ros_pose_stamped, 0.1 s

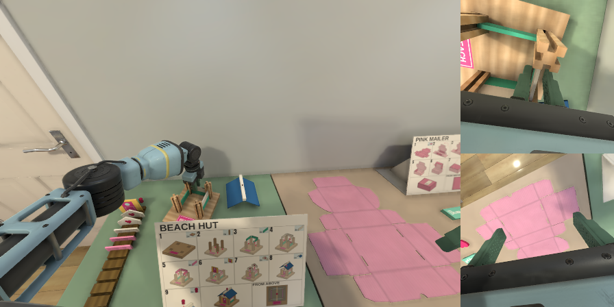R 324 -468 332, 1 -1 -100, 1 100 -1, 110. L 626 211 84, 0 0 -100, 98 -20 0, 20. Base. Head 5 38. Camera 158 7 661, 79 7 -62, 9 -100 0
right_pose: {position: {x: 0.3240, y: -0.4683, z: 0.3325}, orientation: {x: 0.004, y: 1.000, z: -0.003, w: 0.004}}
right_gripper: {position: 0.1100}
left_pose: {position: {x: 0.6256, y: 0.2113, z: 0.0840}, orientation: {x: 0.774, y: 0.633, z: -0.002, w: 0.001}}
left_gripper: {position: 0.0197}
base: {forward: 0.0000, left: 0.0000, turn_left: 0.000}
head: {pan: 0.088, tilt: 0.663}

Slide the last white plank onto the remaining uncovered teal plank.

right_pose: {position: {x: 0.3238, y: -0.4682, z: 0.3327}, orientation: {x: 0.004, y: 1.000, z: -0.003, w: 0.004}}
left_pose: {position: {x: 0.6251, y: 0.2112, z: 0.1130}, orientation: {x: 0.769, y: 0.640, z: -0.002, w: 0.001}}
